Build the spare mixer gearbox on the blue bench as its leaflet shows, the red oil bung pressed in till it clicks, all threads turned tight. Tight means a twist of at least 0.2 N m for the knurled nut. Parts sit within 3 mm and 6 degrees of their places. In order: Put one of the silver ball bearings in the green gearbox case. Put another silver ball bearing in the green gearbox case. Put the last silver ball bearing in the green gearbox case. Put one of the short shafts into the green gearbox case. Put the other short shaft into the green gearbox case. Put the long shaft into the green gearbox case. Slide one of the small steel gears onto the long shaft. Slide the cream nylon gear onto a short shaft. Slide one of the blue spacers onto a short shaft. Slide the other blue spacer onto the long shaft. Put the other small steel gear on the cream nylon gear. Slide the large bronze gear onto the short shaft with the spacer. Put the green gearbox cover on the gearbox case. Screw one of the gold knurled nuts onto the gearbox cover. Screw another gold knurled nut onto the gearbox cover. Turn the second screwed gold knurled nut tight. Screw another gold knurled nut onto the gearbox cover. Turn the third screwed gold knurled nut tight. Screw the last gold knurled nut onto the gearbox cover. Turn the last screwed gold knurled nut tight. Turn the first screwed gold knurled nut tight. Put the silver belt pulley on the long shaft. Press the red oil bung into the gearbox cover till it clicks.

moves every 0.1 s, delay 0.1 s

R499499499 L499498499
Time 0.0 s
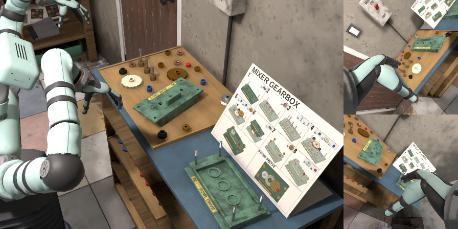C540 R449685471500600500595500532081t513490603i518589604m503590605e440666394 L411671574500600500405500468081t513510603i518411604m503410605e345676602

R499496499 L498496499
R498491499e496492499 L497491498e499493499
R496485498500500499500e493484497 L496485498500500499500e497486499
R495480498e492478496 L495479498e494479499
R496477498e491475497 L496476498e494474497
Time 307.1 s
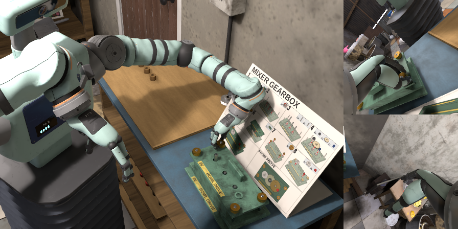C540 R472635373500600500580500440081t513490603i518589604m503590605e391609349 L540730480499600500579500561016t523475604i520448605m505445605e511684544

Lt499502500i500497500m500499499
Lt499503500i500497500m500499499
L498492500t495510501i500490500m500491500
L496482499t491512500i500490500m501491500
L489474496t492508500i500493500m501494500
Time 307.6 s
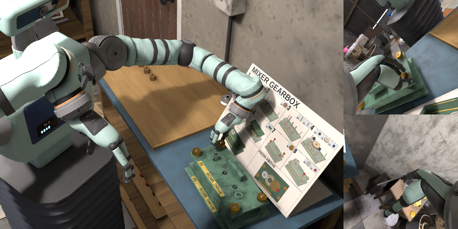C540 R472635373500600500580500440081t513490603i518589604m503590605e391609349 L540727480500600500579500561030t521481604i521439605m504439605e511683544

L477471491t494503500m501498500
L466473486i499500500
L459476483
L463486485
L474501490e497509501
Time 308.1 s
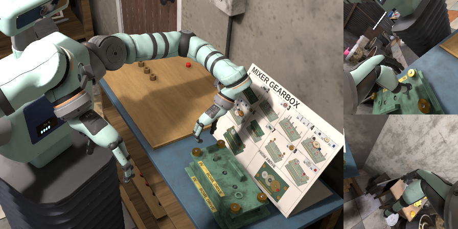C540 R472635373500600500580500440081t513490603i518589604m503590605e391609349 L525714473501600501579499561039t513487604i520435605m505435605e511675548

L486508494
L494504498
hold
hold
hold
L509505498
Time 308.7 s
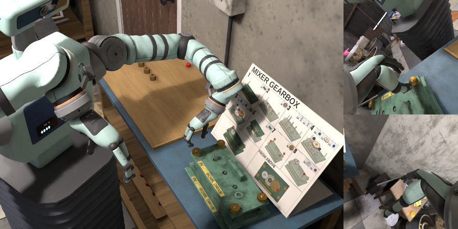C540 R472635373500600500580500440081t513490603i518589604m503590605e391609349 L520717471500600500579500561039t513487604i520435605m505435605e510678548

L520513496
L523515495
L522515495
L513514497
L503513499
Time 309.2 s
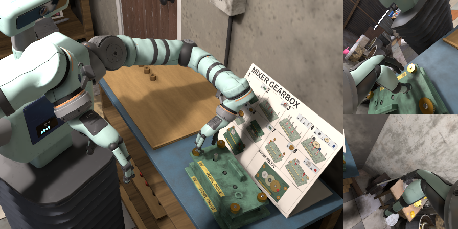C540 R472635373500600500580500440081t513490603i518589604m503590605e391609349 L530723469499600500579501561039t513487604i520435605m505435605e512683542

L499511500
L497508501
L495503504
L493500506
L490499502
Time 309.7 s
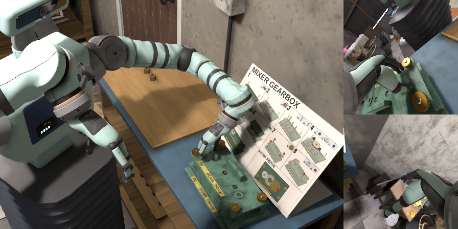C540 R472635373500600500580500440081t513490603i518589604m503590605e391609349 L530729470499600500579500561039t513487604i520435605m505435605e511686542

L489499498
L487499500
L486498503i502496501
L487498507
L489498509
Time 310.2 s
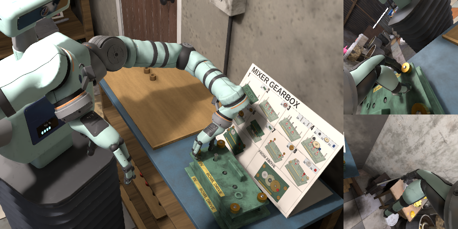C540 R473635372500600500580500440081t513490603i518589604m503590605e390609349 L526729470500600500579500562039t513487604i518434605m505435605e510686545

L490499505i503502500
L491499499i502503500
L493500497500500500500i500502499
L496500497
L497499498i499500500
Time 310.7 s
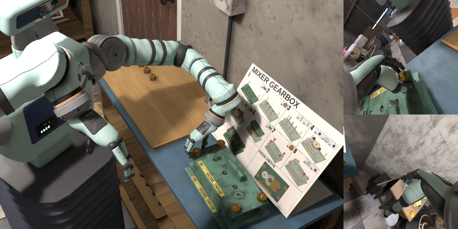C540 R472635373500600500580500440081t513490603i518589604m503590605e391609349 L521730471500600500579500561039t513487604i521435605m505435605e508686547

hold
hold
hold
Lt500498500i500503500m500502500
L499499500t500495500i500505500m500504500
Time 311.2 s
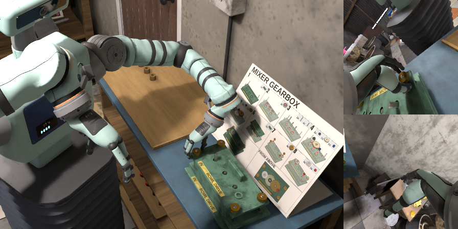C540 R472635373500600500580500440081t513490603i518589604m503590605e391609349 L520730471500600500579500561039t513487604i520435605m505435605e508686547

Li500505500m500504500
Lt499496500i500505500m500504500
Lt499497500i500505500m500504500
Lt500497500i500506500m500504500
Lt500496500i500506500m500504500
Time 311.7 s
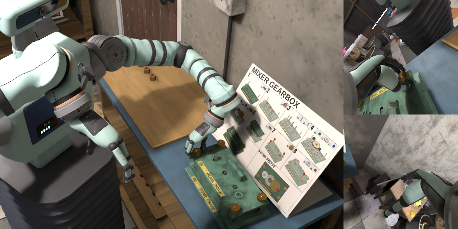C540 R472635373500600500580500440081t513490603i518589604m503590605e391609349 L520730471500600500579500561028t513481604i520442605m505441605e508686547

Lt500496500i500506500m500504500
Lt500501500i499501499m500504500
Li499500499m500502500
Lt501490498i499506498m500503499
Lt502481495i498511497m500507497
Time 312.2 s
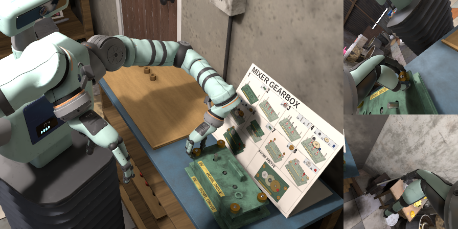C540 R472635373500600500580500440081t513490603i518589604m503590605e391609349 L520730471500600500579500561023t513481605i520445605m505445605e508686547

L499499500500502500500
L499498500500515500500t501483495i498511497m499507497
L499498500500528500500
L499499500500533500500
L499498500500534500500t501481494i499512496m500508497
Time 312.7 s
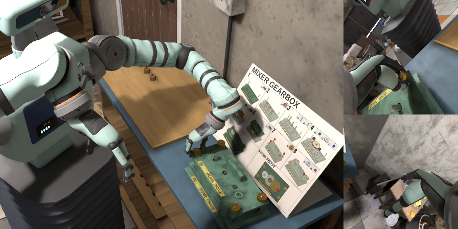C540 R472635373500600500580500440081t513490603i518589604m503590605e391609349 L520730471500600500590500543019t513478604i520447605m505446605e511686543

L499498500500534500500t501479493m500509496
L499498500500534500500t501477492i498514495m500510496
L499498500500534499500
L499498500500534499500e513485478
L499498500500534500500t502477492e514478479
